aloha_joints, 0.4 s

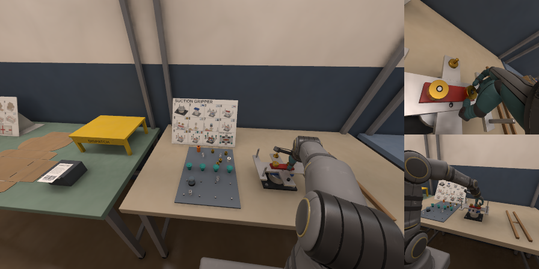R joints -4 7 -27 102 -8 36 19, 495 -186 94, 0 0 -100, 81 -58 0, 22, tips 13 15 90, 13 64 91, 6 37 62. Torso joints 400. Base. Camera 27 168 563, 82 9 -57, 11 -99 0
[-0.069, 0.122, -0.477, 1.788, -0.142, 0.621, 0.324, 0.28, 0.013, 0.015, 0.090, 0.013, 0.064, 0.091, 0.006, 0.037, 0.062, 0.400, 0.000, 0.000, 0.000]

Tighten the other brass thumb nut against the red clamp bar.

[-0.053, 0.092, -0.462, 1.738, -0.083, 0.686, 0.207, 0.29, 0.013, 0.015, 0.090, 0.013, 0.064, 0.092, 0.006, 0.036, 0.062, 0.400, 0.000, 0.000, 0.000]
